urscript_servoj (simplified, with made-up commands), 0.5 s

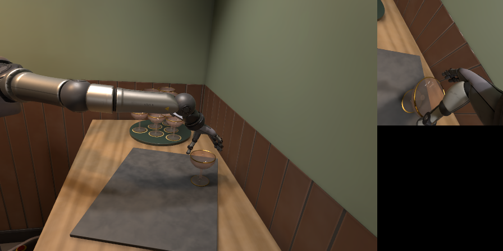R joints 116 83 55 45 -72 -50 -17, 431 -671 136, 0 0 -100, 90 -43 0, 81, tips 12 -19 99, 18 97 100, 3 98 101, -10 98 98. Torso joints 825. Base. Camera -223 -1047 525, 77 52 -37, 59 -80 8
servoj([2.0332, 1.4475, 0.9638, 0.7914, -1.2502, -0.8807, -0.3042])
rq_move(0)
set_thumb([0.012, -0.019, 0.099])
set_index([0.018, 0.097, 0.100])
set_middle([0.003, 0.098, 0.101])
set_ring([-0.010, 0.098, 0.098])
set_torso([0.825])
set_base([0.000, 0.000, 0.0000])

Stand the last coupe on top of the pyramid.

servoj([1.9365, 1.4380, 0.9263, 0.7844, -1.1331, -0.7869, -0.3428])
set_thumb([0.012, -0.010, 0.103])
set_index([0.018, 0.088, 0.105])
set_middle([0.003, 0.088, 0.105])
set_ring([-0.010, 0.087, 0.102])
